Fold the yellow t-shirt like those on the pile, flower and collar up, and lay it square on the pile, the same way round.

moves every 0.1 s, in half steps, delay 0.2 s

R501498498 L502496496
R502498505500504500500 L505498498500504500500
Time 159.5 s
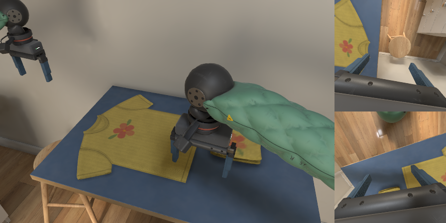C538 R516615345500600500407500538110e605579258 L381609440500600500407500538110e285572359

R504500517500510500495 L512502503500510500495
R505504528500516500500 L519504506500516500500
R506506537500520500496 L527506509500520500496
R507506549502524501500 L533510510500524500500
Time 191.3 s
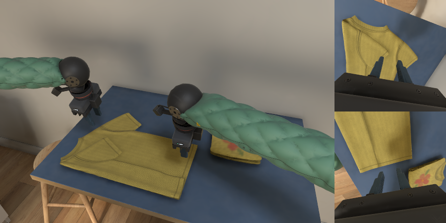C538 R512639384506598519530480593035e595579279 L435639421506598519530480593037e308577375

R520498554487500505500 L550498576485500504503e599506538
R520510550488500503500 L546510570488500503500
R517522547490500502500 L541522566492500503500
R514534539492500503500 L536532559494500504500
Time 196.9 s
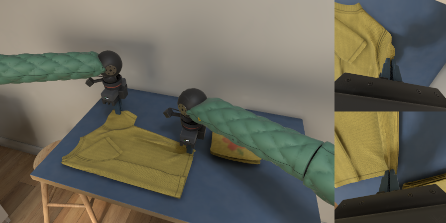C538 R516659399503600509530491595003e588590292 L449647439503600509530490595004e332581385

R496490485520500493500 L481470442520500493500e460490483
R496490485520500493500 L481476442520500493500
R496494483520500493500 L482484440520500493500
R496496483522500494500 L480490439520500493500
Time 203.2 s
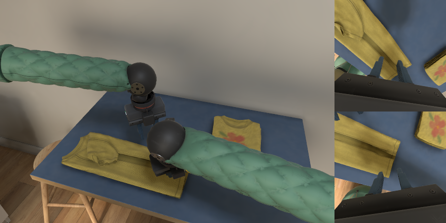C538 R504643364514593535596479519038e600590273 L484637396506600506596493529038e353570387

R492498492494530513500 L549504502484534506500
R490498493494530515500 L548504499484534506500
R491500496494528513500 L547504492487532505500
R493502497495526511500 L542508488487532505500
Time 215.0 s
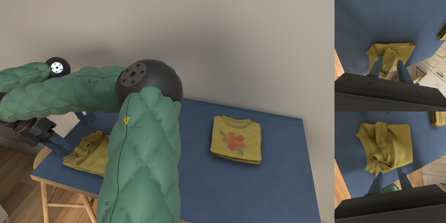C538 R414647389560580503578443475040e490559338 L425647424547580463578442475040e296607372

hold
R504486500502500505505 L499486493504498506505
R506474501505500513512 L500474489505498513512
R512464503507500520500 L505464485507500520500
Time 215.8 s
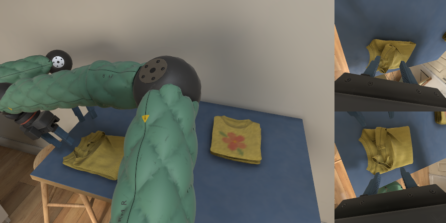C538 R416641391549587506584454473055e499556336 L426641422536587467585454473055e299602373

R559478480512500538500 L560478478512500538500e595460543
R568488475511500540500 L568486475512500538500e608460542
R572486474511500540500 L571486476514500539500
R568490473512500538500 L569490477514500539500
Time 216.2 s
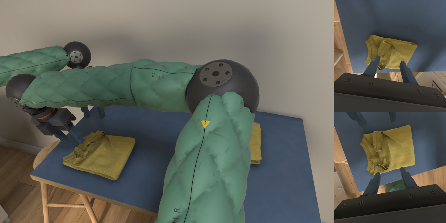C538 R425637388526596514593479470055e523556330 L435637418513596474593479470055e313592380

R565492476512500538500 L567494477512500538500
R560502478512500538500 L562500477512502538500e622470524
R560508478512500538500 L560506478512502538500e626452515
R557514479512500538500 L558514477512500538500e635430504
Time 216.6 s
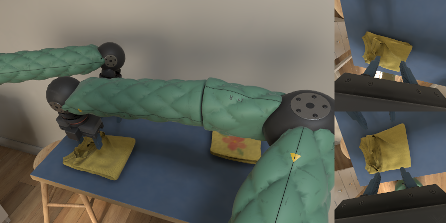C538 R439635384498597523595509470055e553564318 L449636414486597483595509470055e336583387

R557520479511500540500 L557518479514500539500e640422493
R552526481512500538500 L550522480514500539500e646426485
R544528484511500535500 L541526485513500536500e635454484
R529532489511500531500 L529530489511500531500e613488490
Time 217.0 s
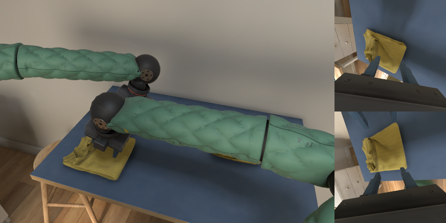C538 R452639380472591531589537471055e577579303 L461639409459591491588537471055e362568387

R518538493508500527500 L518536493509500525500e595500491
R509536495506500522500 L511536496507500520500e586494487
R506532496506500516500 L506530496504500515500e569502491
R503516497505500509500 L503516497503500508500
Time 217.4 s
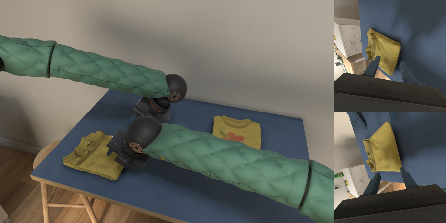C538 R459646377452580537578558475055e591595290 L468646407439579497577559475055e384560384

R498504499 L498504499
hold
hold
hold
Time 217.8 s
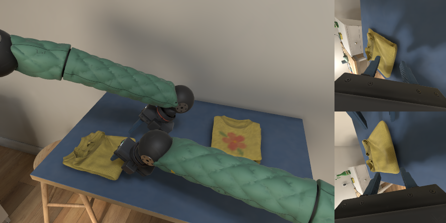C538 R460650377446575539573565477055e594602286 L470650407433575499573565477055e392559382

R499498497
R496498498
L496498498
hold
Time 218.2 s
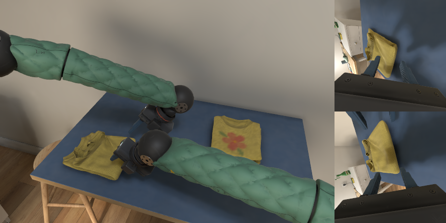C538 R460650377446575539573564477055e594602286 L470650407434575499573565477055e392559382

R496498498
hold
hold
R483500504498500499495 L483500504500500500495
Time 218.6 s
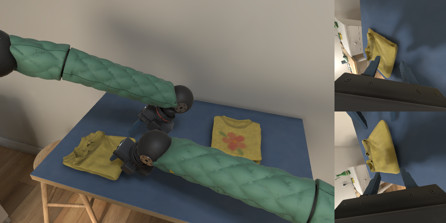C538 R460650377446575539573564477055e594602286 L470650407434575499573564477055e392559383

R469500511499500497485 L468502508501500498485
R453504517e464500548 L451504512500500496500
R448506519500500496479 L444504513498500495488
R438510521 L436508516e455510509
R433512523498500495489 L433512519500500496488e451510507
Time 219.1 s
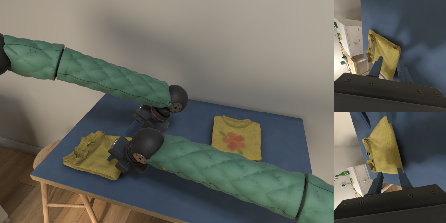C538 R456651378447575539573564476040e590601292 L466651408434575499573564477040e386559383

R431518523498500495500 L430516520498500495500e444514509
R430520520498500495494 L430520520498500495494e443524510
R436516518500500496500 L436516518498500495500e451520507
R441510516500500496500 L443512517e456518505
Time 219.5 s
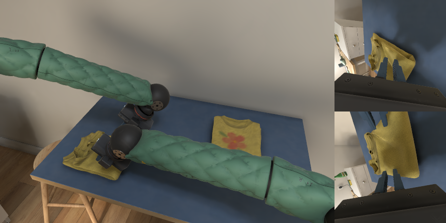C538 R442654384450578538576561476017e579601304 L451654412437578498576561476016e373559385

R452504514 L451504514499500497500e465516505
R457502510499500497500 L456502511e470516504
R462504508 L461504509501500498500e477514503
R466504509501500498497 L468504508501500498497e484510502
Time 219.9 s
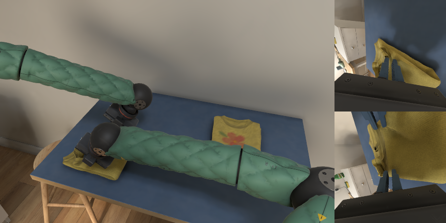C538 R429657388452580537577558475011e569601314 L439657416439579497577558475010e361561385

R470506509502500501506 L471504507e488514503
R473504508 L473504508e489516504
R473504506500500500504 L471504507500500500505
R474504504 L473504506
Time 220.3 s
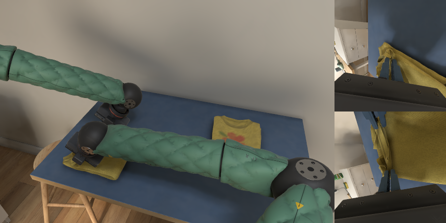C538 R422659390453580537578557475005e562601320 L431659419440580497578557475004e355561384

R477504503 L476502505
R481502503 L483502504
R486500503 L488500503
R490500502 L491500501
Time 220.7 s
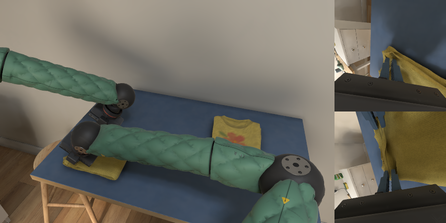C538 R416660392453580537578557475008e557602323 L425661421440580497578557475007e350562384

L494498499
hold
hold
hold
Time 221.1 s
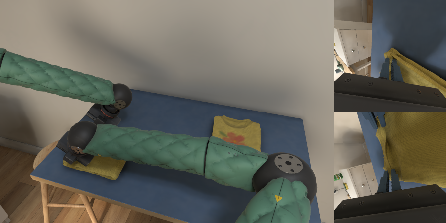C538 R414661393453580537578557475008e555603324 L423661421440580497578557475007e348563384

hold
hold
R502496496 L502496496
hold
L503496497
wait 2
R501478498 L502478496
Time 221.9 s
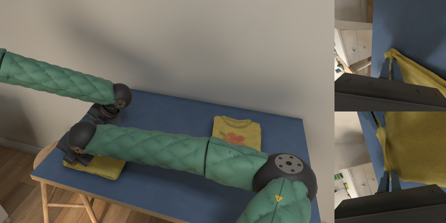C538 R414661393453580537578557475008e555603324 L423661421440580497578557475007e348562384

R506458496500500500509e503482497 L504458495500500500510e512488498
R520440489502500501500e519472486 L519440491501500503500e526478496
R538434482501500503522e538476473 L539434484501500503519e544480499
R560444476500500504500e555490458 L563446479500500504500e564488504
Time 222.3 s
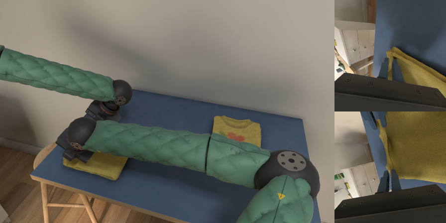C538 R414657393453580537578557475008e556601324 L424658421440580497578557475011e347561383

R575462472500500504514e569500447 L578460477502500505514e580492506
R585478469502500505500e574510438 L588478473502500505500e595502508
R588486468502500505511e577516433 L589484471502500505511e597508507
R589490466502500505500e575520428 L590490469502500505500e600512506
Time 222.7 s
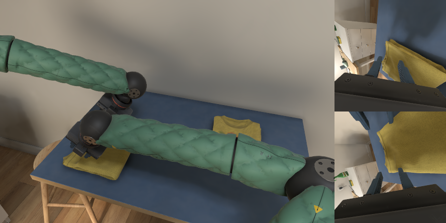C538 R428646388451579538576560475044e567596315 L437646417438578498576560475044e358555382

R584496467502500505500e570524428 L585496469502500505500e599516503
R578510471500500504500e562528431 L580510471502500505500e599524503
R572524474500500504500e553532438 L572522474e587534505
R559528480 L559528480e572536505
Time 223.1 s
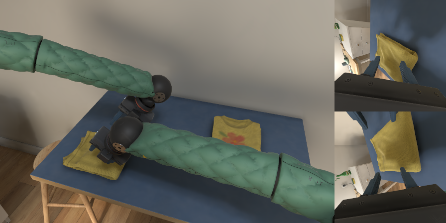C538 R446645381448576539574563477055e583598301 L456645411435576499574563476055e375554383

R539522484 L539524486500500500500
R517512492 L517512492
hold
hold
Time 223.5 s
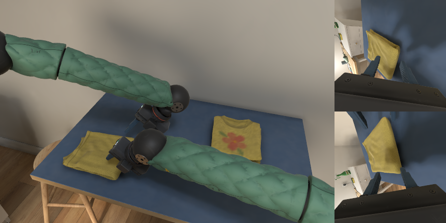C538 R458651378446575539573565477055e592602289 L467651408434575499573565477055e389559383

L498498499
hold
hold
R497498501 L496498500
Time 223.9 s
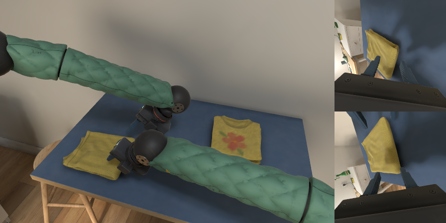C538 R458651377447575539573564476055e592603288 L467651407434575499573564477055e390559383

hold
R496498500
hold
hold
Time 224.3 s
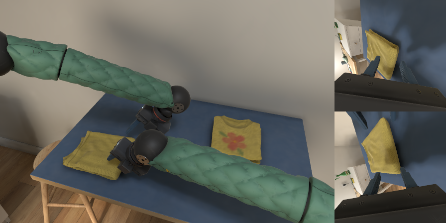C538 R458651378446575539573564476055e592603288 L467651408434575499573564477055e389559383

hold
R497508501 L493508501
R496518505 L489518504
R493526506 L486528507
R491530507 L484530506
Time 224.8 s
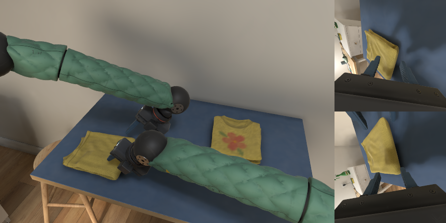C538 R457652378446575539573564476055e592603289 L467652408434575499573564477055e389560383

R489528506 L482526505e510522507
R486522503 L485520504e509516504
R485512500 L488512503e507518505
R484508502 L486506503e501522507
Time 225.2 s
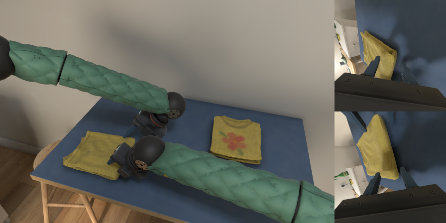C538 R456659380446575539573564476055e591607290 L464659410434575499573564477055e388563384

R485502504 L484500502
R486500503 L484500502
R488498502 L486500503
R490498502 L488500502
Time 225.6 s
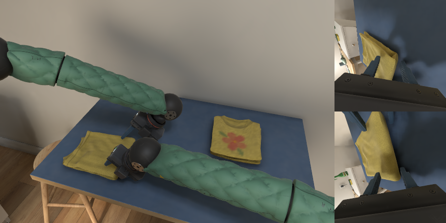C538 R454660380446575539573564476055e589608293 L462660410434575499573564477055e386563385

R493498501 L490500502
hold
hold
hold
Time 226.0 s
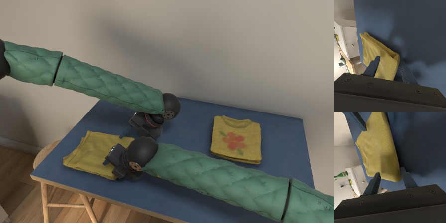C538 R452660381447575539573564476055e588609294 L460660411434575499573564476055e385563385

R498500499500500500497 L496500500501500503497
R499502497500500500492 L496502498501500503492
R501502498 L496504498
R501500498500500500495 L498502499500500500495
R501500498 L498502499
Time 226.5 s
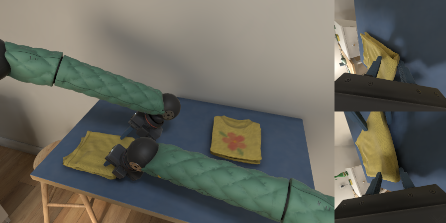C538 R452661381446575539573564476047e588609294 L460661411434575499573564476047e385564385

R502502496500500500495 L501500498500500500493
R502502496 L501502498
R503502497500500500493 L503502497502500501495
R503502497e497502501 L503502497
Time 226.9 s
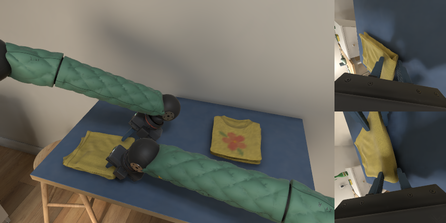C538 R453662381446575539573564476037e589610293 L460662411434575499573564476035e385564385

R502502496500500500495 L503502497500500500495
R502500496 L503502497
R503502497500500500495 L502502496500500500494
R503500499 L503502497
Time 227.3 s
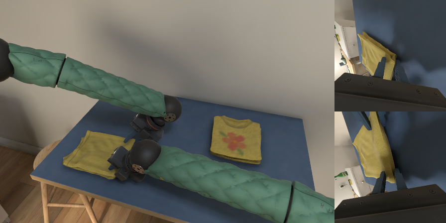C538 R454662380446575539573565476025e589609293 L461662411433574500572565477025e387565385

R503502497501500498494 L503500497501500498495
R503502497 L503502497
R503502497500500500496 L502500496500500500495
R502502496 L503502497
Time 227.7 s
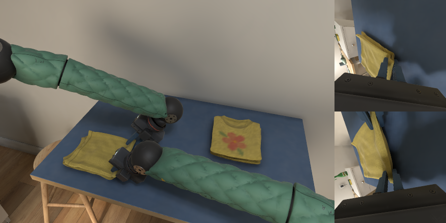C538 R455663380446575539573564477014e590610292 L462663410433575500573565477014e387565386

R502502496 L503502497
R501500498
hold
hold
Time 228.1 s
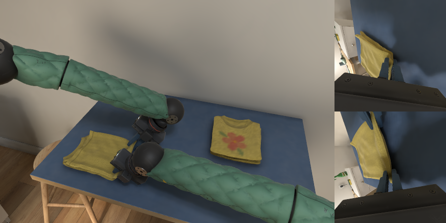C538 R455664380446575539573565477011e590610291 L463664410433574500572565477010e388566386

R499500497501500498495 L501500498499500497495
R499500497501500498495 L501500498499500497495
R499500497500500500495 L501500498501500498495
R499500497498500499495
hold
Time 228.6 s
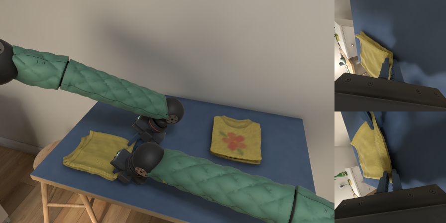C538 R455664380446575539573565477010e590611291 L463664410433575499573565477007e388566386

R498498499
hold
hold
hold
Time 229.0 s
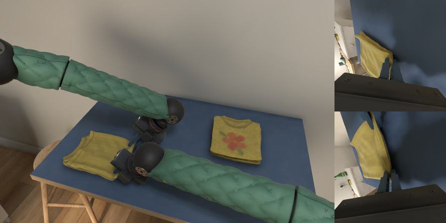C538 R456664380446575539573565476008e590611291 L463664410433574500572565477007e389566386

R499490497 L501490498499500497500
R499480497500500496500 L501480498498500495500
R501468498499500493500 L501470498498500495500e499496497
R499460497499500493500e493470510 L500464496499500493500e502492496
R502454496497500492500e493464510 L502456496497500492500e504498500
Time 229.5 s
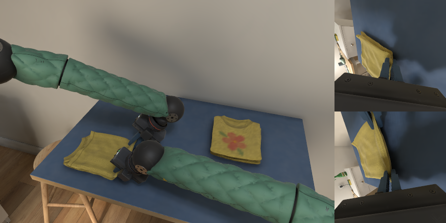C538 R456662380447576539574563476008e590609291 L463662410435576499574563476007e388566386

R502448496496500489500e491460511 L503450497496500489500e487492499
R503440497495500487500e488454512 L505446498497500486500e483490499
R506438496496500485500e486450512 L509442495496500485500e481490498
R509436495496500483500e486446512 L511438494494500484500e481492498
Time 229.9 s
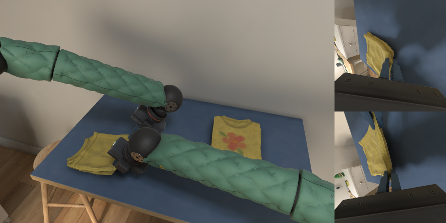C538 R457654379452579537577559475008e589601292 L464654409438579498577559475007e384561384

R511436494495498482500 L513436495495500482500e481492498
R511436494495498482500 L514440493495500482500e486492498
R513436495495500482500 L516438494495500482500e487494499
R513434495495500482500 L516436494495500482500e487494499
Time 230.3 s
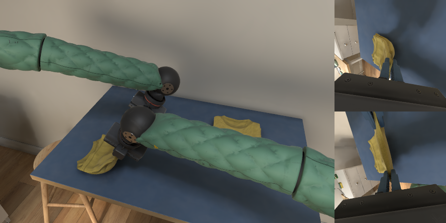C538 R459640378462586534584548473008e587588294 L467641408449586495584548473007e378556383

R513436495493500482500 L516438494495500482500e487498499
R513434495493500480500 L518438495493500482500e489500500
R515432496493500480500 L520434493493500480500e491500501
R519434495493500480500 L522436494493500480500e494498499
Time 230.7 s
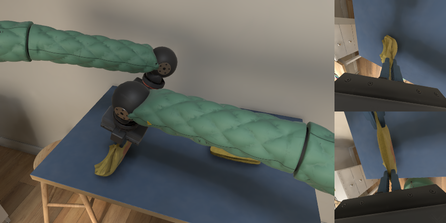C538 R462626378473592530589535472007e584576294 L471628407460591491589536471007e372552382

R521438496493500480500 L524436495493498480500
R523442497495498481500 L526442496495496482500
R528442497495496481500 L528444497495494482500
R533448499495492482500 L527452498496494483500e508504501
